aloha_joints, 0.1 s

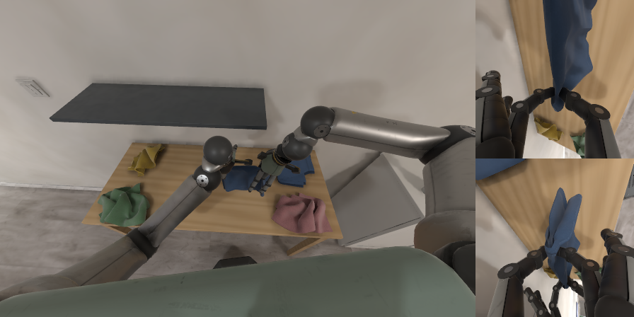R joints 76 52 -80 130 -75 -21 1, 466 -130 243, 31 26 -92, -92 34 -21, 4, tips 0 -17 144, 23 78 145, 0 5 144, -23 87 141. L joints 25 8 -50 119 21 -112 15, 498 2 247, 42 -7 -90, -87 26 -43, 2, tips 0 15 143, 23 -88 141, 0 -5 145, -23 -78 145. Torso joints 829. Base. Head -6 52. Camera 128 -3 768, 61 -7 -79, -10 -99 0
[0.442, 0.145, -0.872, 2.084, 0.371, -1.947, 0.268, 0.01, 0.000, 0.015, 0.143, 0.023, -0.088, 0.141, 0.000, -0.005, 0.145, -0.023, -0.078, 0.145, 1.324, 0.901, -1.397, 2.270, -1.302, -0.372, 0.013, 0.04, 0.000, -0.017, 0.144, 0.023, 0.078, 0.145, 0.000, 0.005, 0.144, -0.023, 0.087, 0.141, 0.829, 0.000, 0.000, 0.000, -0.105, 0.908]

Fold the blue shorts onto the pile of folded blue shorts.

[0.447, 0.140, -0.876, 2.075, 0.369, -1.947, 0.271, 0.00, 0.000, -0.007, 0.132, 0.023, -0.088, 0.141, 0.000, 0.027, 0.123, -0.023, -0.079, 0.145, 1.321, 0.912, -1.395, 2.267, -1.295, -0.368, 0.000, 0.00, 0.000, 0.006, 0.132, 0.023, 0.077, 0.145, 0.000, -0.025, 0.123, -0.023, 0.087, 0.141, 0.829, 0.010, -0.021, -0.062, -0.103, 0.906]
